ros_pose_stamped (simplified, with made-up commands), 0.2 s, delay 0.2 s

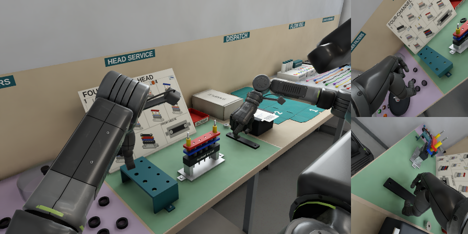R 517 -291 869, 9 0 -100, -1 100 0, 23, tips 17 20 107, 17 73 108, 6 43 74, -10 40 66, -21 39 59. L 442 267 1054, 0 0 -100, -99 17 0, 16, tips 17 -25 106, 17 -69 107, 6 -43 74, -10 -41 66, -22 -39 60. Base. Camera -10 476 1390, 70 -57 -43, -64 -77 -4
right_pose: {position: {x: 0.5166, y: -0.2906, z: 0.8695}, orientation: {x: -0.005, y: 0.999, z: 0.000, w: 0.043}}
right_gripper: {position: 0.0229}
right_thumb: {thumb_x: 0.0167, thumb_y: 0.0202, thumb_z: 0.1065}
right_index: {index_x: 0.0167, index_y: 0.0729, index_z: 0.1078}
right_middle: {middle_x: 0.0064, middle_y: 0.0433, middle_z: 0.0741}
right_ring: {ring_x: -0.0098, ring_y: 0.0401, ring_z: 0.0658}
right_little: {little_x: -0.0215, little_y: 0.0393, little_z: 0.0592}
left_pose: {position: {x: 0.4421, y: 0.2674, z: 1.0539}, orientation: {x: -0.644, y: 0.765, z: -0.002, w: 0.001}}
left_gripper: {position: 0.0160}
left_thumb: {thumb_x: 0.0169, thumb_y: -0.0251, thumb_z: 0.1063}
left_index: {index_x: 0.0173, index_y: -0.0690, index_z: 0.1075}
left_middle: {middle_x: 0.0064, middle_y: -0.0433, middle_z: 0.0738}
left_ring: {ring_x: -0.0101, ring_y: -0.0406, ring_z: 0.0663}
left_little: {little_x: -0.0218, little_y: -0.0386, little_z: 0.0598}
base: {forward: 0.0000, left: 0.0000, turn_left: 0.000}

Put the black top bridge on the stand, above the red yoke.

right_pose: {position: {x: 0.5178, y: -0.2895, z: 0.8611}, orientation: {x: 0.002, y: 0.999, z: 0.000, w: 0.043}}
right_thumb: {thumb_x: 0.0166, thumb_y: 0.0202, thumb_z: 0.1066}
right_index: {index_x: 0.0167, index_y: 0.0730, index_z: 0.1078}
right_middle: {middle_x: 0.0064, middle_y: 0.0430, middle_z: 0.0744}
right_ring: {ring_x: -0.0098, ring_y: 0.0401, ring_z: 0.0659}
right_little: {little_x: -0.0210, little_y: 0.0386, little_z: 0.0588}
left_pose: {position: {x: 0.4423, y: 0.2675, z: 1.0536}, orientation: {x: -0.644, y: 0.765, z: -0.002, w: 0.001}}
left_gripper: {position: 0.0162}
left_thumb: {thumb_x: 0.0168, thumb_y: -0.0254, thumb_z: 0.1060}
left_index: {index_x: 0.0173, index_y: -0.0692, index_z: 0.1075}
left_middle: {middle_x: 0.0064, middle_y: -0.0433, middle_z: 0.0739}
left_ring: {ring_x: -0.0101, ring_y: -0.0406, ring_z: 0.0664}
left_little: {little_x: -0.0215, little_y: -0.0386, little_z: 0.0598}
base: {forward: 0.0001, left: -0.0002, turn_left: 0.000}
